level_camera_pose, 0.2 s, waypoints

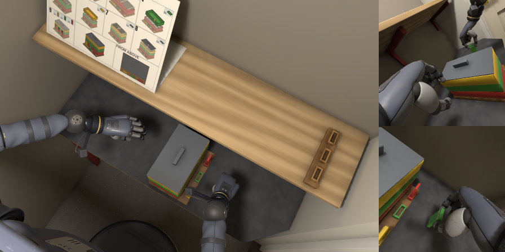R 145 1259 233, -1 99 12, 50 -10 86, 15, tips 15 26 124, 15 67 126, 6 44 68, -10 42 60, -22 40 55. L -166 1161 381, 41 91 1, -91 41 -3, 37, tips 15 -21 124, 21 -73 125, 4 -73 125, -13 -73 122, -28 -75 109. Base. Camera 2115, 2 94 35, 100 -3 0
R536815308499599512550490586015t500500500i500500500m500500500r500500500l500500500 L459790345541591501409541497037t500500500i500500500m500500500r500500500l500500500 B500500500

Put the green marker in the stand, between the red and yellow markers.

R535821311500599512550490586000t500503499i501495499
